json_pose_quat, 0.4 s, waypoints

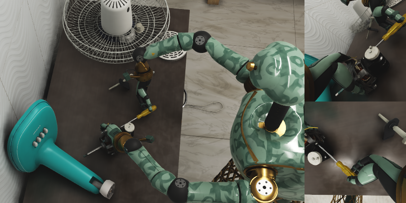R 420 -165 48, -48 79 -39, 30 -27 -92, 10, tips 14 26 105, 19 49 105, 4 49 105. L 532 -37 48, 13 -10 -99, -68 72 -17, 71, tips 3 1 103, 19 -84 106, 4 -81 105. Camera 373 714 1615, 2 -50 -86, -100 -9 3
{"right": {"position": [0.420, -0.165, 0.048], "rotation": [0.541, -0.788, -0.268, 0.118], "gripper": 0.010, "thumb": [0.014, 0.026, 0.105], "index": [0.019, 0.049, 0.105], "middle": [0.004, 0.049, 0.105]}, "left": {"position": [0.532, -0.037, 0.048], "rotation": [0.043, -0.369, 0.925, -0.074], "gripper": 0.071, "thumb": [0.003, 0.001, 0.103], "index": [0.019, -0.084, 0.106], "middle": [0.004, -0.081, 0.105]}}

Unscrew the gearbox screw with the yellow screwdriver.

{"right": {"position": [0.423, -0.163, 0.047], "rotation": [0.541, -0.788, -0.268, 0.119], "gripper": 0.001, "thumb": [0.018, 0.044, 0.099], "index": [0.017, 0.036, 0.100], "middle": [0.004, 0.046, 0.104]}, "left": {"position": [0.530, -0.038, 0.044], "rotation": [0.039, -0.366, 0.927, -0.074], "gripper": 0.056, "thumb": [0.015, -0.047, 0.094], "index": [0.017, -0.054, 0.107], "middle": [0.003, -0.064, 0.104]}}
